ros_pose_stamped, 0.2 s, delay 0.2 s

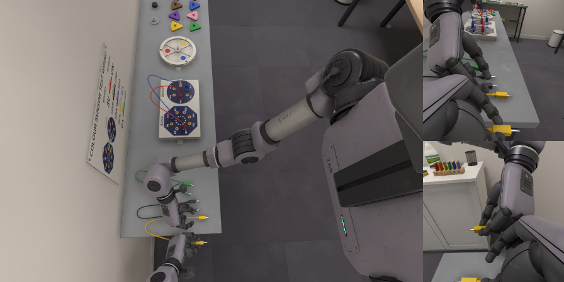R 392 -11 849, -62 3 -79, 24 96 -16, 10, tips 15 29 124, 22 64 125, 5 44 74, -11 40 66, -27 38 59. L 372 79 844, -62 -3 -79, -25 95 16, 1, tips 15 -35 124, 21 -57 125, 5 -44 64, -12 -42 58, -27 -39 53. Base. Camera 373 72 1812, -7 -37 -92, -100 5 6
right_pose: {position: {x: 0.3921, y: -0.0109, z: 0.8494}, orientation: {x: -0.142, y: -0.934, z: 0.034, w: 0.326}}
right_gripper: {position: 0.0102}
right_thumb: {thumb_x: 0.0148, thumb_y: 0.0288, thumb_z: 0.1240}
right_index: {index_x: 0.0220, index_y: 0.0644, index_z: 0.1252}
right_middle: {middle_x: 0.0050, middle_y: 0.0436, middle_z: 0.0740}
right_ring: {ring_x: -0.0113, ring_y: 0.0396, ring_z: 0.0657}
right_little: {little_x: -0.0270, little_y: 0.0376, little_z: 0.0592}
left_pose: {position: {x: 0.3717, y: 0.0786, z: 0.8436}, orientation: {x: 0.147, y: -0.933, z: -0.033, w: 0.326}}
left_gripper: {position: 0.0008}
left_thumb: {thumb_x: 0.0147, thumb_y: -0.0349, thumb_z: 0.1241}
left_index: {index_x: 0.0213, index_y: -0.0570, index_z: 0.1251}
left_middle: {middle_x: 0.0050, middle_y: -0.0445, middle_z: 0.0645}
left_ring: {ring_x: -0.0116, ring_y: -0.0418, ring_z: 0.0577}
left_little: {little_x: -0.0275, little_y: -0.0390, little_z: 0.0527}
base: {forward: 0.0000, left: 0.0000, turn_left: 0.000}

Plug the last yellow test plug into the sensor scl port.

right_pose: {position: {x: 0.3720, y: -0.0127, z: 0.8341}, orientation: {x: -0.157, y: -0.932, z: 0.028, w: 0.325}}
right_gripper: {position: 0.0101}
right_thumb: {thumb_x: 0.0148, thumb_y: 0.0286, thumb_z: 0.1240}
right_index: {index_x: 0.0217, index_y: 0.0643, index_z: 0.1251}
right_middle: {middle_x: 0.0050, middle_y: 0.0437, middle_z: 0.0742}
right_ring: {ring_x: -0.0115, ring_y: 0.0396, ring_z: 0.0658}
right_little: {little_x: -0.0275, little_y: 0.0381, little_z: 0.0586}
left_pose: {position: {x: 0.3715, y: 0.0787, z: 0.8436}, orientation: {x: 0.147, y: -0.933, z: -0.033, w: 0.326}}
left_gripper: {position: 0.0000}
left_thumb: {thumb_x: 0.0162, thumb_y: -0.0409, thumb_z: 0.1223}
left_index: {index_x: 0.0213, index_y: -0.0505, index_z: 0.1228}
left_middle: {middle_x: 0.0050, middle_y: -0.0446, middle_z: 0.0645}
left_ring: {ring_x: -0.0115, ring_y: -0.0414, ring_z: 0.0579}
left_little: {little_x: -0.0272, little_y: -0.0386, little_z: 0.0532}
base: {forward: 0.0000, left: -0.0001, turn_left: 0.000}
